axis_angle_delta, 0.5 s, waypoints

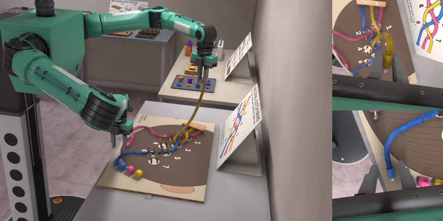R 379 -76 65, 0 -1 -100, 100 -9 1, 38. L 692 157 317, 1 0 -100, 87 -50 0, 17. Base. Camera 782 -1389 882, -14 89 -42, 98 18 5

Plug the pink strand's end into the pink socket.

right position: 0.5 11.1 0.3; rotation: -0.06 0.07 -1.00 4.9
left position: 0.0 0.2 0.0; rotation: -0.96 0.24 0.12 0.1; gripper: 0.0
base: 0.0 0.0 0.0
